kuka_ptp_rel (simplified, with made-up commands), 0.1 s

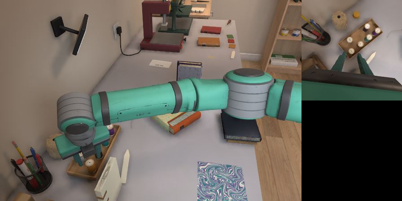R joints -17 79 -80 59 -124 88 76, 689 526 100, 34 0 -94, -2 -100 0, 46. Camera 214 560 658, 68 -38 -62, -51 -86 -4

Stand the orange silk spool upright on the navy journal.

PTP_REL {A1 -0.27, A2 -0.28, A3 -0.14, A4 -0.84, A5 -0.15, A6 -0.63, A7 -0.34}
